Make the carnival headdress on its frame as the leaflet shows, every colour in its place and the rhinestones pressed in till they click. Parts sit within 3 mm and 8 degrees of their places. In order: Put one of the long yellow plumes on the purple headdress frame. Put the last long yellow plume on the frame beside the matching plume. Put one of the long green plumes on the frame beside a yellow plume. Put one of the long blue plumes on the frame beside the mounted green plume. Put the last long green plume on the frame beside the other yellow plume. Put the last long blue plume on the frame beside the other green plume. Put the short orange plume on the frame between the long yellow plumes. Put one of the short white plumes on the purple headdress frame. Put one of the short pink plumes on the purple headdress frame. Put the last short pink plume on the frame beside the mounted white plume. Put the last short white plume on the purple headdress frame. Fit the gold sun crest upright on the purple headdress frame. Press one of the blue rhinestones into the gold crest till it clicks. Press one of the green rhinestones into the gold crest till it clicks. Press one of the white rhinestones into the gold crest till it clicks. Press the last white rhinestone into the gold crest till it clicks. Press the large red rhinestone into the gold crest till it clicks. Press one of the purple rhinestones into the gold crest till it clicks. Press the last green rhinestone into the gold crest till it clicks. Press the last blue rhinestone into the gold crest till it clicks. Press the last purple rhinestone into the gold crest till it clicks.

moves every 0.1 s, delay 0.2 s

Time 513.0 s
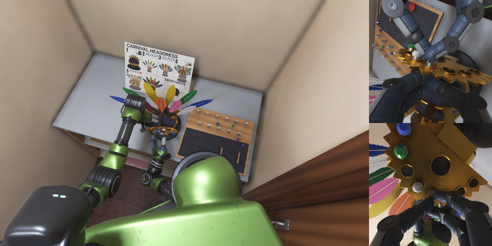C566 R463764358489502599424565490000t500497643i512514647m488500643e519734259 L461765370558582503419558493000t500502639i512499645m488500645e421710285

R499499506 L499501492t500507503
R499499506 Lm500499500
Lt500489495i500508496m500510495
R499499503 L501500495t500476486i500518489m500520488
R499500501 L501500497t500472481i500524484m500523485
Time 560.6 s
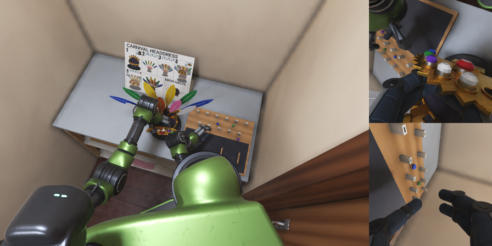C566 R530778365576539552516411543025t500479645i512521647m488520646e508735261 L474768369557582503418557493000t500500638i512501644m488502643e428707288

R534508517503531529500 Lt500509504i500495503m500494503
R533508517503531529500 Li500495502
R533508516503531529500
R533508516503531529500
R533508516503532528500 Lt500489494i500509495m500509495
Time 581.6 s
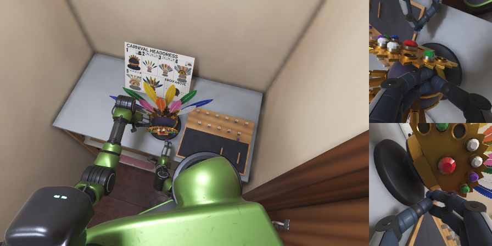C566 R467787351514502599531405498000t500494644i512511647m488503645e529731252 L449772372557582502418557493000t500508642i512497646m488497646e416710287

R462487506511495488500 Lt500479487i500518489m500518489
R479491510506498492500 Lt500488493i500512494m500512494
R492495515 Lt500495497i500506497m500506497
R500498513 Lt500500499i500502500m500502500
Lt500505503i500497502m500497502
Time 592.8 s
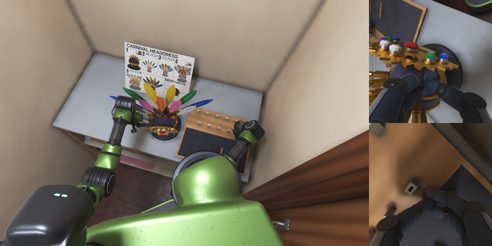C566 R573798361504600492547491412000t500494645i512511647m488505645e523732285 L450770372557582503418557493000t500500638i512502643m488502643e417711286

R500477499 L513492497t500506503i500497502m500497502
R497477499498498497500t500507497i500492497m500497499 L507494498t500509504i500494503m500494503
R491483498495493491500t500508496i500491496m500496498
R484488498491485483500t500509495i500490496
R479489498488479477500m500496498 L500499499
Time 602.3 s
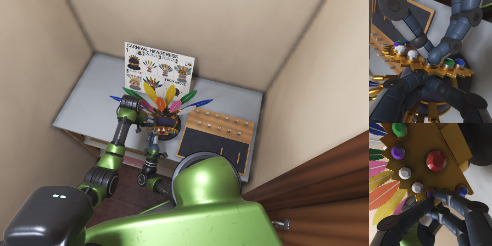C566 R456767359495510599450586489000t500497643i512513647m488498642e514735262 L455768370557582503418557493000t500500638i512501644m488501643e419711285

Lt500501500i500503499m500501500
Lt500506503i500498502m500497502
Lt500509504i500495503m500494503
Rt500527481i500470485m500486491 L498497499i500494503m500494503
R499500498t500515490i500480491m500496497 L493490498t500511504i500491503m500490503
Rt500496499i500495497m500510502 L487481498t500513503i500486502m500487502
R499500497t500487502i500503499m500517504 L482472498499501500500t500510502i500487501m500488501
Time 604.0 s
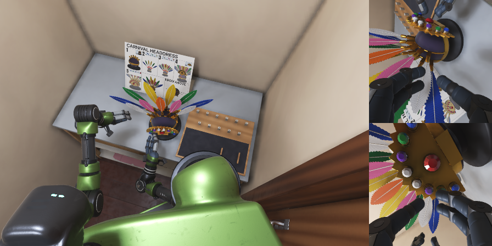C566 R457769351498508600449586492016t500483646i512516647m488516646e517734262 L419741367565558548437577492016t500517645i512484647m488484647e401728259

R506500513 L443459475526473487500
R501500512 L444457472526473489500t500499500
R500500511 L446456470525474490500
R500499509 L451458470523475491500
R501499507 L459462473520478492500
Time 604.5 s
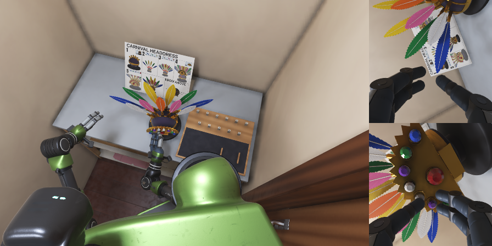C566 R461770356495515599450585484016t500483646i512516647m488516646e519734259 L395724359548523584453589502015t500517646i512485647m488485647e400734238

R501499505 L468469478515482494500
L478478484510487496500
R500501502 L488488492506492498500
R500501501
R500501499
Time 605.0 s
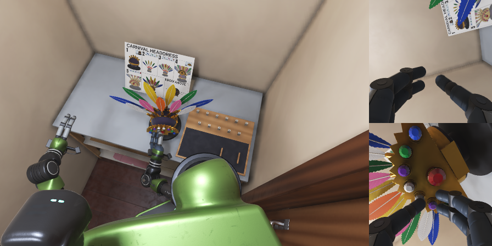C566 R461769358495515599450585485015t500484645i512516647m488516646e518734259 L376707348519493598461591514014t500516646i512485647m488485647e406735222

R500500497 L501500500
R500500496t500499501
R500500494
R500499492
R500499492
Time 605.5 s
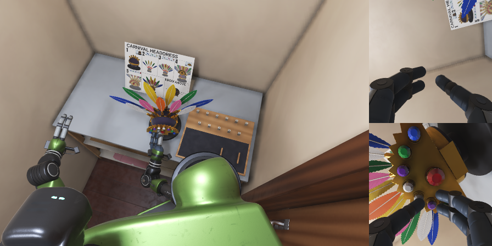C566 R461770357495515599450585485016t500482646i512516647m488516646e518734259 L376706348517492598461591514014t500516646i512485647m488485647e406735222

Rt500501499
R501500497
hold
hold
hold
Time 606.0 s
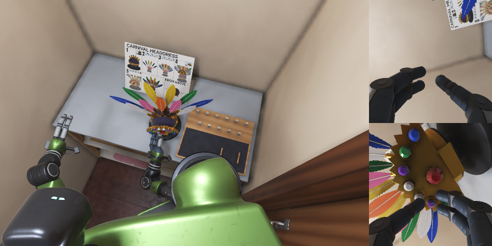C566 R461770355495515599450585485015t500483645i512516647m488516646e519734259 L376706348517492598461591514014t500516646i512485647m488485647e406735222

hold
hold
R501499499
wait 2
R500500492t500497500i500502500m500503500
R500499483t500489500i500511500m500511500
R507496472500500501500t500488500i500512500m500512500
R517493466
R527493461
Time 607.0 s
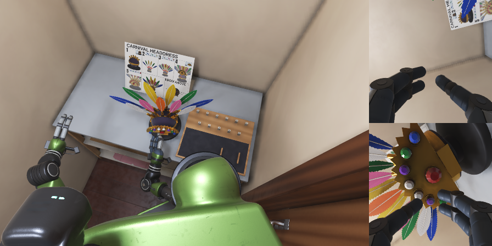C566 R461769350495515599449585484032t500475645i512524647m488524647e522733259 L376706348517492598461591514014t500516646i512485647m488485647e406735222

R532495460
R529496467
R522497478
R512497489
R505499495
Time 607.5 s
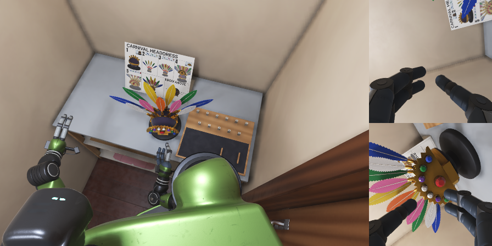C566 R472767336495515599449584484040t500471645i512528647m488528647e536730258 L376706348517492598461591514014t500516646i512485647m488485647e406735222

hold
hold
hold
hold
hold
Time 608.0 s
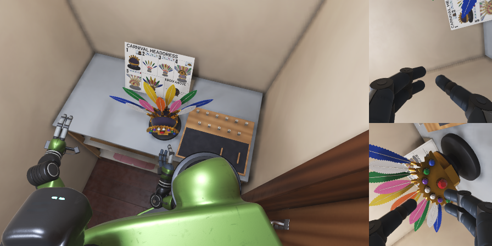C566 R474767334495515599449585484040t500471645i512528647m488528647e539729259 L376706348517492598461591514014t500516646i512485647m488485647e406735222

hold
hold
hold
hold
hold
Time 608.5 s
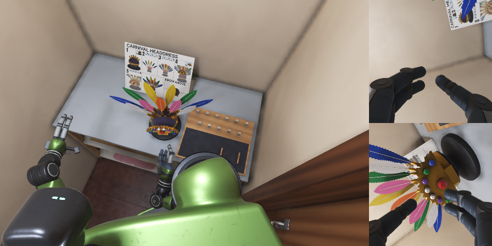C566 R474767334495515599449585485040t500471645i512528647m488528647e539729259 L376706348517492598461591514014t500516646i512485647m488485647e406735222

done
